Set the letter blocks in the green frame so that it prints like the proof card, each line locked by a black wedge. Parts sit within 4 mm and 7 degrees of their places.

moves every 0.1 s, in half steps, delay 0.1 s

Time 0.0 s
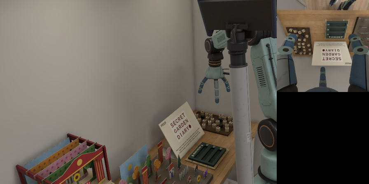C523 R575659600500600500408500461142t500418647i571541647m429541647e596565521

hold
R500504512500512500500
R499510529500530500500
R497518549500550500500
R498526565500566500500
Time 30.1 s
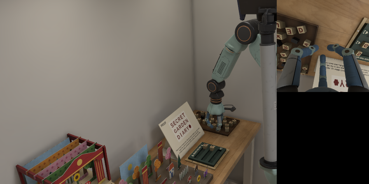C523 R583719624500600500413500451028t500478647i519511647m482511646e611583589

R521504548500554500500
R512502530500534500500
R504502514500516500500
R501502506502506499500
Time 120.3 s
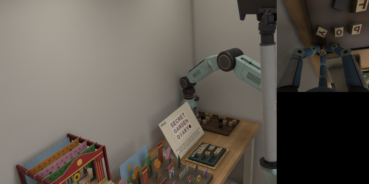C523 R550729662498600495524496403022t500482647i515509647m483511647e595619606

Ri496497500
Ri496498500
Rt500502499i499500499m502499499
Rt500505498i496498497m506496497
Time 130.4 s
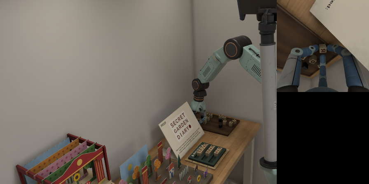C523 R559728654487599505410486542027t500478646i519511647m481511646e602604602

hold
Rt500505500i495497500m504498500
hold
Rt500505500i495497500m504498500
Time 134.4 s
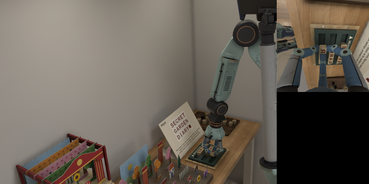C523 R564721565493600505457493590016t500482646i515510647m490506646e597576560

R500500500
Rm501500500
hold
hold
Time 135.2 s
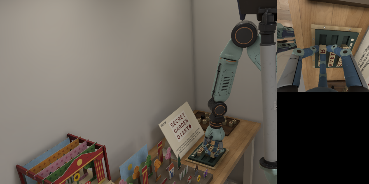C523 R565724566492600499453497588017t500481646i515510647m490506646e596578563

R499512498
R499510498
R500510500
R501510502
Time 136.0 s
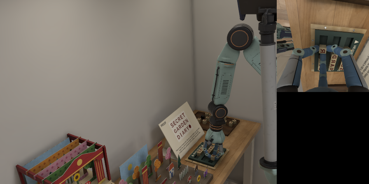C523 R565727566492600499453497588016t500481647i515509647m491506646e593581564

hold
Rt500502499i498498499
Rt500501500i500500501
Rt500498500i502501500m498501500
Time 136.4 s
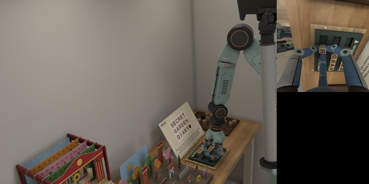C523 R565727566492600499453497588017t500481647i516510647m491506646e593581564

Rt500496500i503502500m496502500
hold
hold
hold
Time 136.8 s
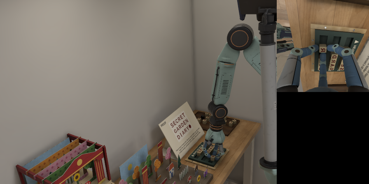C523 R565727566492600499453497588022t500477647i519512647m490507644e593581564

Rm496502502
R501492502m495503502
R501472502
R504468514502492499500t500501500
R511480538502480499500m495502501
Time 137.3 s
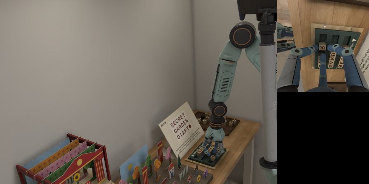C523 R565723567492600500451497587026t500477647i519512647m485509646e597577563

R515490570503468501500i500499499
R519492599504456500500m497501500
R520490617507444500500
R521490626507436500500
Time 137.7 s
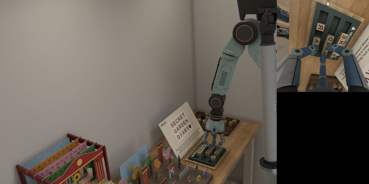C523 R569721586492600500426494567027t500478647i519511646m482511646e603577572

R517492630507434500500
R512494634509434499500m499500500
R506494635509430499500
R501494635509428499500
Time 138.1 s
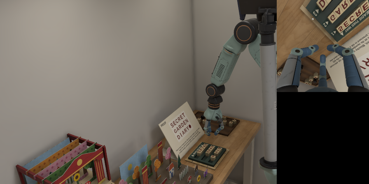C523 R572719615491600500403492524028t500478647i519511646m481511646e608581583

R493498634511428498500
R487500635512428500500
R480502632509442499500
R475504631507468500500
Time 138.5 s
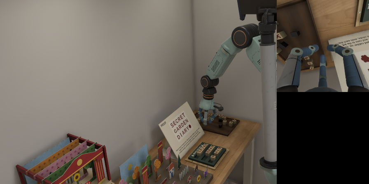C523 R570718643491600501404492475028t500478647i519511646m481511646e608591595

R468506623
R465506611
R467506588503500501500
R476504560
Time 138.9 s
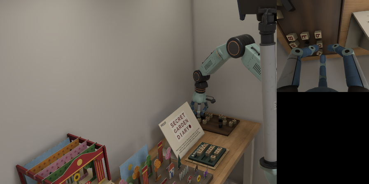C523 R563720667491600502405492470028t500478647i519511646m481511646e605605605

R486502534
R492502514503500501500
R496502505
R498500501
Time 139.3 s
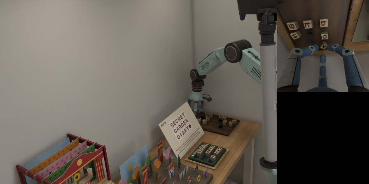C523 R561720672491600503405492470028t500478647i519511646m481511646e604609607

hold
hold
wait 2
R498514501
R497530499
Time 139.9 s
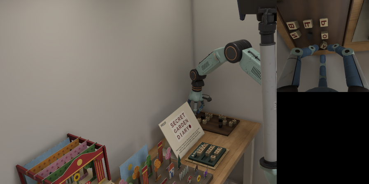C523 R561721672491600504405492470028t500478647i519511646m481511646e604610608

R497534499
R498530501
R498524501
R498518501
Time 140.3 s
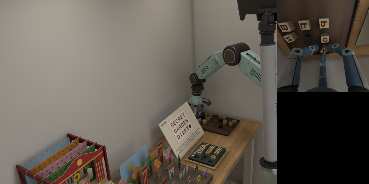C523 R560728672491600503405492470028t500478647i519511646m481511646e603614609

hold
R498502501
Rt500505500i497498500m504498500
hold
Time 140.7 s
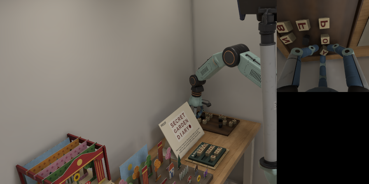C523 R560729672491600503405492470026t500479647i518510646m481510646e602615610

Rt500505500i496498500m504498500
Rt500505500i500501500m500501500
Rt500505500m500501500
Rt500505500
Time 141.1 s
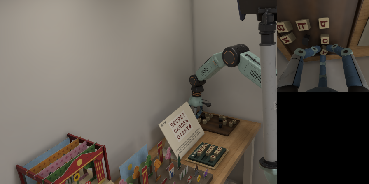C523 R560729672491600504405492470020t500486647i518510647m483510647e602615610

Rt500501499i497499499m503498499
Rt500503498i493496498m507496497
Rt500502498
Rt500503499
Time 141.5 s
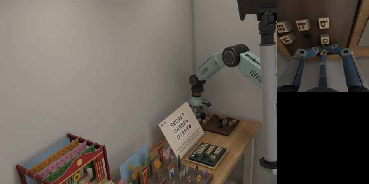C523 R560729672491600504405492470017t500488646i516509646m484509646e602615610

hold
hold
R500490500
R500478500
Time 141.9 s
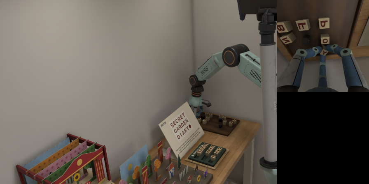C523 R560728672491600503405492470017t500488646i516509647m484509646e603615609

R500466500
R504462495500502500500
R518472480499518498500
R535486457496538498500
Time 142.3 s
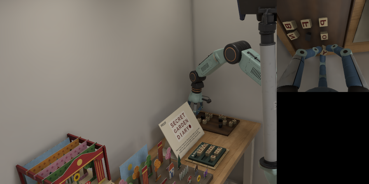C523 R562721670491600504404493475017t500488646i516509647m484509646e604608607

R549492430494558499500
R558490410494574499500
R554490394493584497500
R548492383493588497500
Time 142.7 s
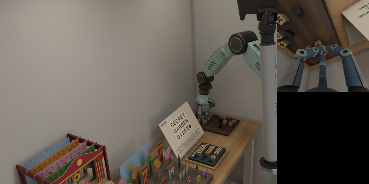C523 R573719652494600505404493526017t500488646i516509647m484509646e609594598

R535492375495590496500
R524494372495590496500
R511498369496588498500
R500500371496584498500
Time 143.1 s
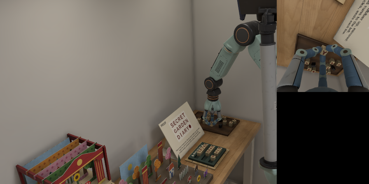C523 R578718624499600505441495580017t500488646i516509647m484508646e610582586

R489502373498582497500
R481504373499580498500
R472504374499574498500
R467506375501572497500
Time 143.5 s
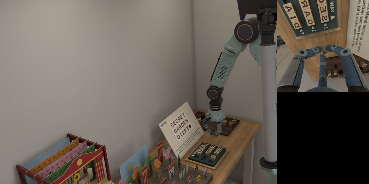C523 R575719597503600505495495600017t500488646i516509647m484508646e605577574

R460508374502572499500
R456508379502568499500
R455506389502560499500
R456506402500552500500
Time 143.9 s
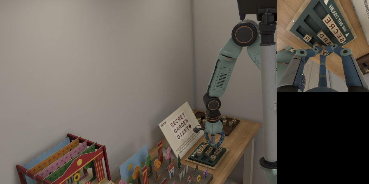C523 R566720571506600505542492590017t500488646i516509647m484508646e596577562

R468506428500538500500
R477504455500524500500i494498497m505498498
R486502478498512501500
R495502491498504501500
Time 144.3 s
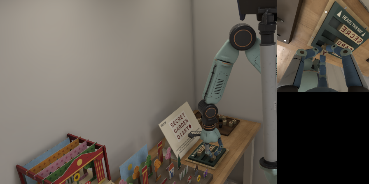C523 R561721560507600505559492580017t500488646i516509646m484508646e592579556

hold
hold
hold
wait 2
R499508503
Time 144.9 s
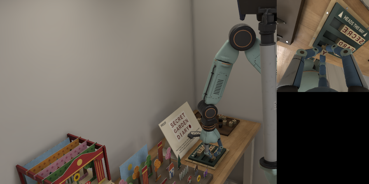C523 R560721560507600504560492580017t500488646i516509646m484508646e592579556

R499518503502500499500
R499518503
R500514500
R500512500
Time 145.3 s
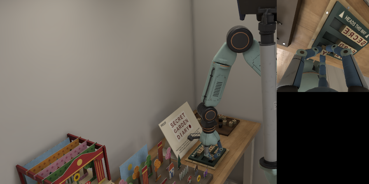C523 R560724560508600505559491580017t500488646i516509646m484508646e589581557

R500512500
R500512500
R502510503
R506506510
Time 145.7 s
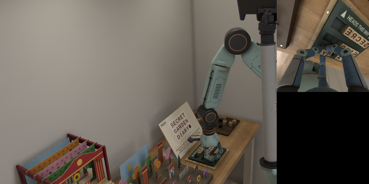C523 R561727561508600505559491580017t500488646i516509646m484508646e587583557

R512502516
R514500519
R514500519
R510500513
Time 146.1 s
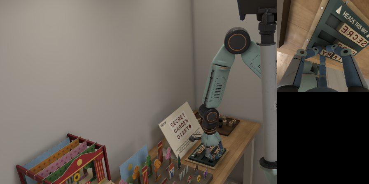C523 R563727564508600505560492580017t500488646i516509646m484508646e588583560

hold
hold
Rt500502499i496498498m504499499
Rt500501500i498499500m501500500
Rt500499500i501501500m499500500
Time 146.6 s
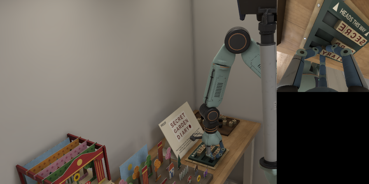C523 R564727565508600505559491580017t500488646i516509646m484508647e589583560

Rt500497500i503502500m497502500
Rt500495500i504503500m496502500
Rt500496500i504502500
Rm499501500
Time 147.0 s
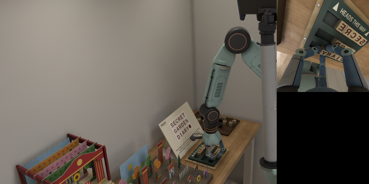C523 R564727565508600505560491580023t500484646i517510646m480510647e589583560

Ri504502501m502499500
R500498500i504502501
R500482500i505502501
R500468504i505502501m500500499
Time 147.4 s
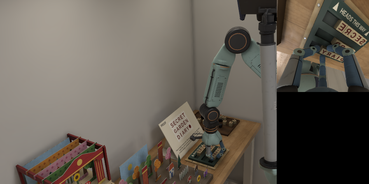C523 R564726565508600505560491580025t500482646i520511646m481509647e590581560

R509472525500498500500t500496500i500500501m500501500
R516486549500494500500i497499500
R525492574500490500500
R532492593500488500500m500501500
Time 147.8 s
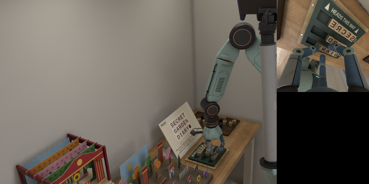C523 R566721572507600505557492582028t500479646i521512647m481510647e596578564

R536490607500486500500
R537490613502484499500
R537492613502484499500
R537494613502484499500
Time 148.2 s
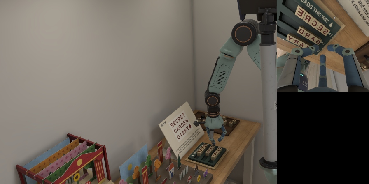C523 R574719595506600505548492587028t500478646i519511646m481511647e603578575

R538496615502484499500
R538496615503484501500
R539496612503484501500
R538498615502484499500
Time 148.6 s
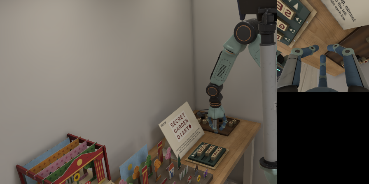C523 R582718620505600506537492592028t500478646i519511646m481511647e610581585

R538502615502484499500
R537502613504486500500
R537502613504486500500
R536504612502484499500
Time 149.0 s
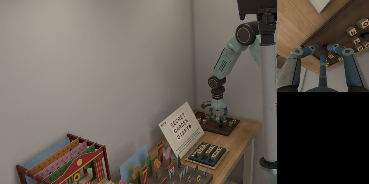C523 R591719644505600508527491596028t500478646i519511646m481511647e615587596

R534506604502486499500
R532506593503488501500
R523504568503490501500
R514502541502494499500
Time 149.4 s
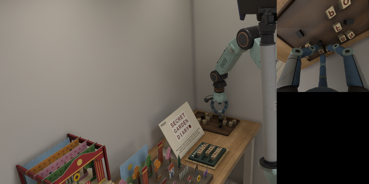C523 R598720665504600508517491598028t500478646i519511646m481511647e618595604

R506500522
hold
hold
R500500500
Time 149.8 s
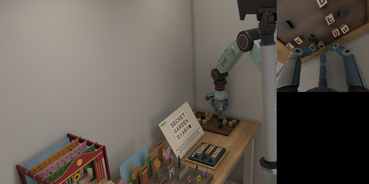C523 R599720669504600509515491598028t500478646i519511646m481511647e619596606

hold
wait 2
R500516500500498500500
R499530503500496500500
R499534503
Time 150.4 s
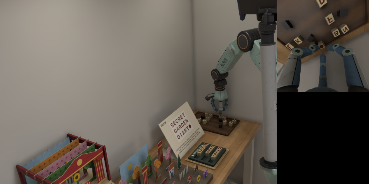C523 R599722669504600509514491599028t500478646i519511646m481511647e618598607

R499530503
R501524502
R501518502
hold
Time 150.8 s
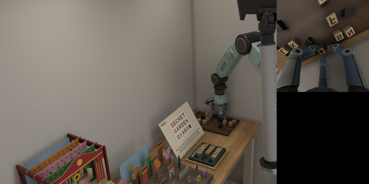C523 R599728670504600509514491599028t500478646i519511646m481511647e618602609

R500502500
R500500500t500505500i496498500m504497500
hold
Rt500505500i496498500m504497500
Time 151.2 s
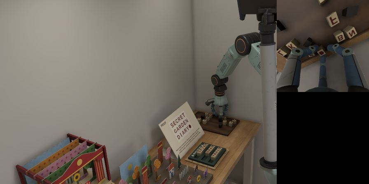C523 R600729670504600509514490599024t500481647i518511646m483510647e617602609

Rt500499500i496497501m500500499
Ri496497500m500500499
Ri496497500
Ri495497500
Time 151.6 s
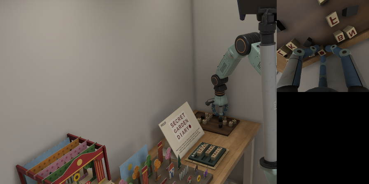C523 R599729670504600509514490599021t500480647i513507647m483510647e617602609

Ri495497500
Ri495497500
Ri494497499
Rt500502500i498499499m501499500
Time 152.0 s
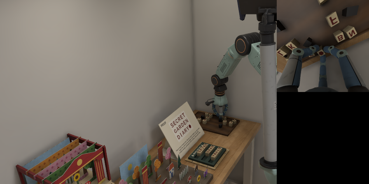C523 R599729670504600509514490599017t500480647i508505647m483510647e617602609

Rt500505498i496498497m504497498
hold
Ri496498498m505497498
Ri497498499
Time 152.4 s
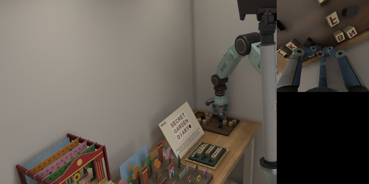C523 R599729670504600509514490599014t500482646i506504646m484510646e617602609

hold
hold
R500490500
R500478500
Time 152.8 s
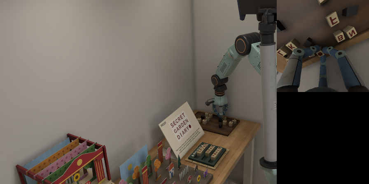C523 R600729670504600509514491599013t500482646i506503646m484510646e618602609

R500466500
R500462496500498500500t500504499
R491472475500490500500i496498498
R482488448497480499500m505496498
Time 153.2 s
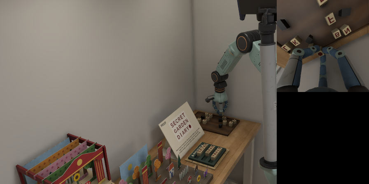C523 R599721669504599509512490599013t500482647i506503646m484510646e618596605

R472492421496468498500
R465492402497458499500
R461492388497454499500
R460492381496452498500t500505498
